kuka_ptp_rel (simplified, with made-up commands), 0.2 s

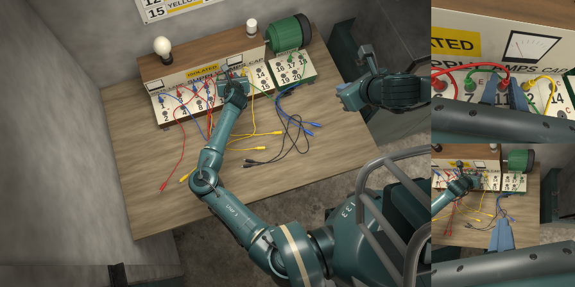R joints 149 26 -105 109 -67 75 63, 399 -41 1261, 54 8 -84, 26 -96 7, 0. L joints 70 28 -80 67 -139 40 45, 719 158 921, 77 -16 -62, -19 -98 1, 21. Torso joints 411. Base. Camera 80 329 2051, 34 -3 -94, -30 -95 -8

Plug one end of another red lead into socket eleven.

R: PTP_REL {A1 0.21, A2 -0.02, A3 0.13, A4 0.16, A5 0.10, A6 0.08, A7 0.19}
R: GRIP(0.3)
L: PTP_REL {A1 0.11, A2 -0.09, A3 0.08, A4 -0.06, A5 0.03, A6 0.06, A7 -0.07}
L: GRIP(20.7)
